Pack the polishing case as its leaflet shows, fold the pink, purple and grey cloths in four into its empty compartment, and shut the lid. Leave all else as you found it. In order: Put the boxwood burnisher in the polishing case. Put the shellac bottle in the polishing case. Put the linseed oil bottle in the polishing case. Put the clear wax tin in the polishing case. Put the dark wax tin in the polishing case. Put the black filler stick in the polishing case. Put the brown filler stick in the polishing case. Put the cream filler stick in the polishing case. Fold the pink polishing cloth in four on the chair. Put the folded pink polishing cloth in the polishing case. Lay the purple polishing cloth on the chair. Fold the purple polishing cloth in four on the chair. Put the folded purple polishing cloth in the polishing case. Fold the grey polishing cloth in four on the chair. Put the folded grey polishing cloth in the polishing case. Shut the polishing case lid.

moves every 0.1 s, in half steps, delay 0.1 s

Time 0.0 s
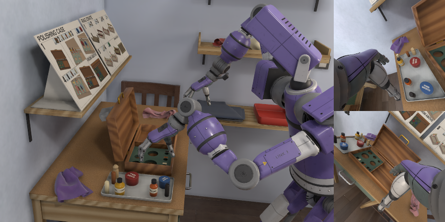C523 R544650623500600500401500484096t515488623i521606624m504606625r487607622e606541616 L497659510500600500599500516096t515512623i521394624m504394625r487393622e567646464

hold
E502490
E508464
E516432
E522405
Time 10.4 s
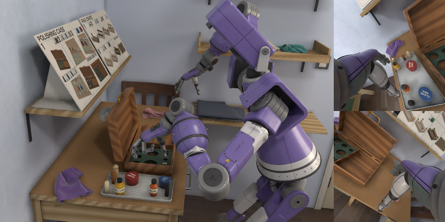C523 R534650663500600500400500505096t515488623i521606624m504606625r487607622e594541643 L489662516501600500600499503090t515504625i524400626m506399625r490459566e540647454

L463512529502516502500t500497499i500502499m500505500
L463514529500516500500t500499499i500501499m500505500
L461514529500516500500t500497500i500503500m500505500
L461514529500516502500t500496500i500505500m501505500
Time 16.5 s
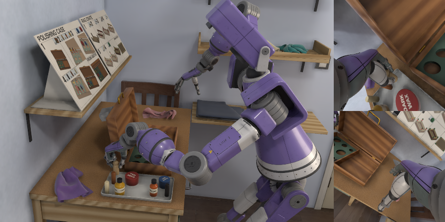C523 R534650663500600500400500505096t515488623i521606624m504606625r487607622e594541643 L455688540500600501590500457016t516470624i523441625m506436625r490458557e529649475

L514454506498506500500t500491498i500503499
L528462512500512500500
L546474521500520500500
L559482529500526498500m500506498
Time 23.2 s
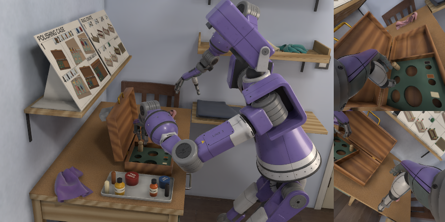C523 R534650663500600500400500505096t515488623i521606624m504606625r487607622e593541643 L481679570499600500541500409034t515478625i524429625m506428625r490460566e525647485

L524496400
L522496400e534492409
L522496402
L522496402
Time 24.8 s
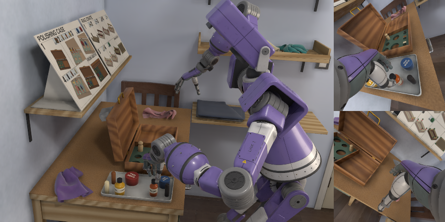C523 R534650663500600500400500505096t515488623i521606624m504606625r487607622e594541643 L495687514500600500541500409034t515477625i524429625m506428625r490460566e555641438

L500518500
L500512500
hold
hold
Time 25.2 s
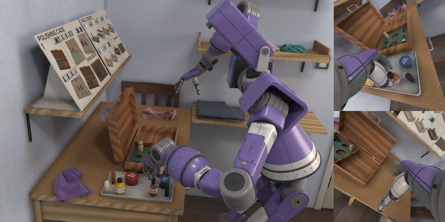C523 R534650663500600500400500505096t515488623i521606624m504606625r487607622e594541643 L496690514500600500541500409034t515477625i524429625m506428625r490460566e555642439

hold
Lt500494500i500505500m500505500
hold
Lt500494500i500505500m500505500
Lt500494500i500505500m500505500
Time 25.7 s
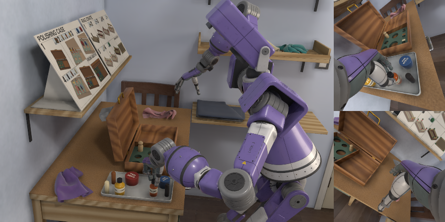C523 R534650663500600500400500505096t515488623i521606624m504606625r487607622e594541643 L495690514500600500541500409023t515472625i524434625m506433625r490460566e555642439

Lt500495500i500505500m500505500
Lt500494500i500505500m500505500
Lt500499500i500505500m500501500
Li500505500
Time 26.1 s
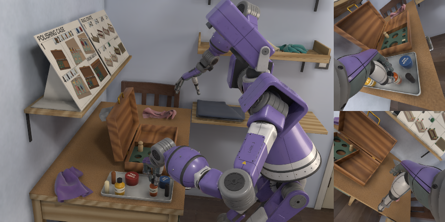C523 R534650663500600500400500505096t515488623i521606624m504606625r487607622e594541643 L495690514500600500541500409015t515468625i524439626m506437626r490460566e555642439

Lt500495499i499501500m500502499
Lt501490497i499501499m500504498r500500499
Lt501488497i499502499m500505499r500500497
Lm500505498
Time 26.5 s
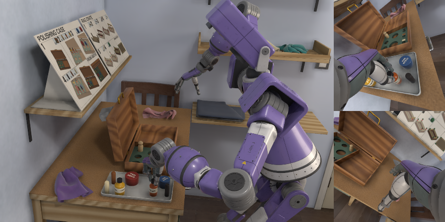C523 R534650663500600500400500505096t515488623i521606624m504606625r487607622e594541643 L495690514500600500541500409014t515467625i524439626m506437626r490460565e555642439

Li499504498r500500497
Lr500500497
Lr500500497
Lr500500497
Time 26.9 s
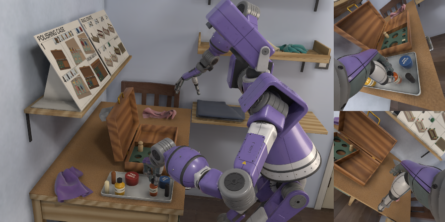C523 R534650663500600500400500505096t515488623i521606624m504606625r487607622e594541643 L495690514500600500541500409013t515467625i524439625m506437625r490460561e555642439

Lr500499497
L500496500t500490497i499505499m500506498
L500490500r500499498
L500478500t500489497
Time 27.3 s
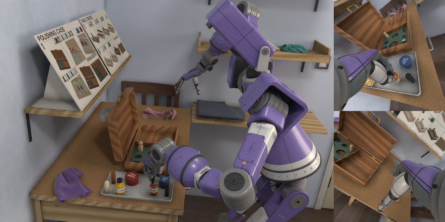C523 R534650663500600500400500505096t515488623i521606624m504606625r487607622e594541643 L495689514500600500541500409013t515467625i524440625m506437626r490459558e555641439

L502464500r500499498
L502456500t501489497
L500452500r499499499
L496454506
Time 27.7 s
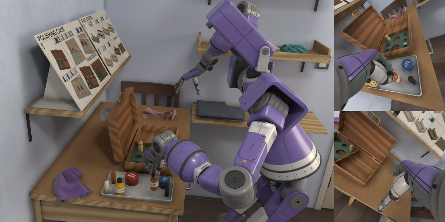C523 R534650663500600500400500505096t515488623i521606624m504606625r487607622e594541643 L496680514500600500541500409013t515467625i524440625m506437626r490457556e554638438

L494460514t501488497
L489472532m500507498
L481486556
L477496572
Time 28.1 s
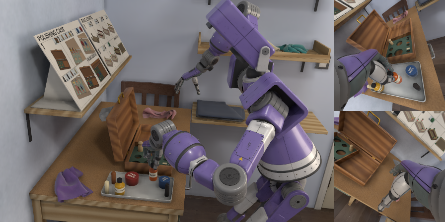C523 R534650663500600500400500505096t515488623i521606624m504606625r487607622e594541643 L493674521500600500541500409013t515467625i524440625m507437626r489457556e547640443

L475498576
L475500574e449514557
L475500576e453510559
L475500578
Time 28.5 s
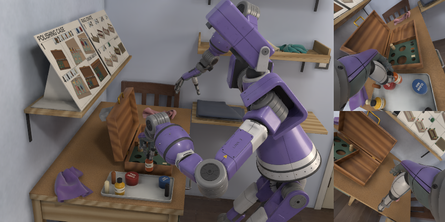C523 R534650663500600500400500505096t515488623i521606624m504606625r487607622e594541643 L488674538500600500541500409013t515467625i524440625m507437626r489457556e536643456

L475498576
L475500576
L475498576
L475500576
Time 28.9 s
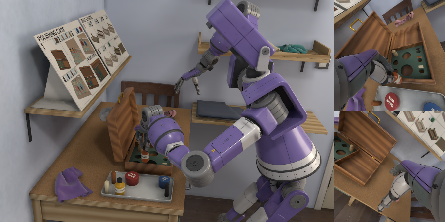C523 R534650663500600500400500505096t515488623i521606624m504606625r487607622e594541643 L483674554500600500541499409013t515467625i524440625m507437626r489457556e528644471

L475500576
L475500574
L475500576
L479504566
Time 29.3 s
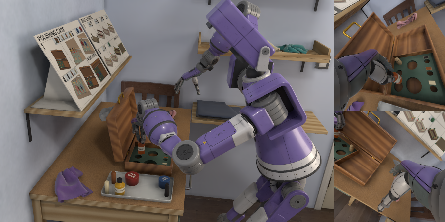C523 R534650663500600500400500505096t515488623i521606624m504606625r487607622e594541643 L477674571500600500541500409013t515467625i524440625m507437626r489457556e523643487

L485512548
L492522526
L496528510m499508497
L500530502
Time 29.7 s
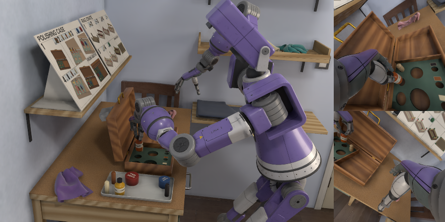C523 R534650663500600500400500505096t515488623i521606624m504606625r487607622e594541643 L475678578500600500541500409013t515467625i524440625m506437626r489457556e522644494

L500530500
L500528500
L500518500
L500510500
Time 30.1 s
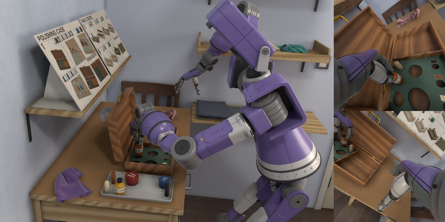C523 R534650663500600500400500505096t515488623i521606624m504606625r487607622e594541643 L475684578500600500541500409013t515467625i523440625m506438626r489457556e523646494

hold
hold
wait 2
L500500498500500502500
L500500498502500504500
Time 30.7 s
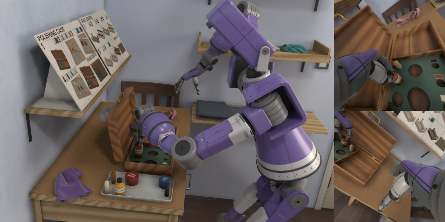C523 R534650663500600500400500505096t515488623i521606624m504606625r487607622e594541643 L475684578500600500541500409013t515467625i523440625m506438626r489457556e524646494

L500502500502500504500
L500502500502500506500
L500504500502500506500
L500508500
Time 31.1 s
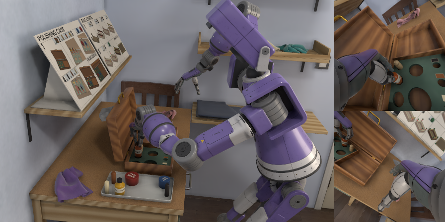C523 R534650663500600500400500505096t515488623i521606624m504606625r487607622e594541643 L475685578496600501541503409013t515467625i523440625m506438626r489457556e525648492

L500508500
L500510500
L500510500
L500510500
